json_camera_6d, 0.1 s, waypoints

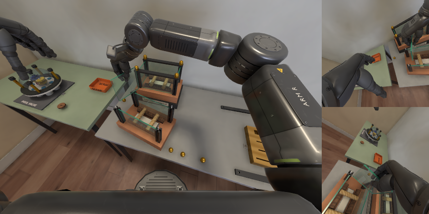R -158 -126 488, -2 62 79, -86 -41 30, 0, tips 16 39 124, 22 56 125, 4 53 125, -12 50 121, -28 50 110. L -357 -128 325, 0 62 78, 0 78 -62, 96, tips 15 12 123, 21 -106 124, 4 -106 125, -13 -107 122, -28 -104 102. Base. Head 0 51. Camera 650, 0 -62 -79
{"right": {"position": [-0.158, -0.126, 0.488], "rotation": [-0.507, 0.673, -0.539, -0.862, -0.408, 0.301], "gripper": 0.000, "thumb": [0.016, 0.039, 0.124], "index": [0.022, 0.056, 0.125], "middle": [0.004, 0.053, 0.125], "ring": [-0.012, 0.050, 0.121], "little": [-0.028, 0.050, 0.110]}, "left": {"position": [-0.357, -0.128, 0.325], "rotation": [1.000, -0.002, 0.000, 0.002, 0.784, -0.621], "gripper": 0.096, "thumb": [0.015, 0.012, 0.123], "index": [0.021, -0.106, 0.124], "middle": [0.004, -0.106, 0.125], "ring": [-0.013, -0.107, 0.122], "little": [-0.028, -0.104, 0.102]}, "base": [0.000, 0.000, 0.000], "head": [-0.001, 0.898]}

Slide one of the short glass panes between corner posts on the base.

{"right": {"position": [-0.201, -0.125, 0.518], "rotation": [-0.370, 0.731, -0.574, -0.928, -0.309, 0.207], "gripper": 0.000, "thumb": [0.016, 0.057, 0.118], "index": [0.021, 0.046, 0.122], "middle": [0.004, 0.047, 0.122], "ring": [-0.012, 0.049, 0.121], "little": [-0.028, 0.050, 0.110]}, "left": {"position": [-0.357, -0.127, 0.326], "rotation": [1.000, -0.001, 0.002, 0.002, 0.786, -0.619], "gripper": 0.096, "thumb": [0.015, 0.012, 0.123], "index": [0.021, -0.106, 0.124], "middle": [0.004, -0.106, 0.125], "ring": [-0.013, -0.107, 0.122], "little": [-0.028, -0.104, 0.102]}, "base": [0.000, 0.000, 0.000], "head": [0.000, 0.897]}
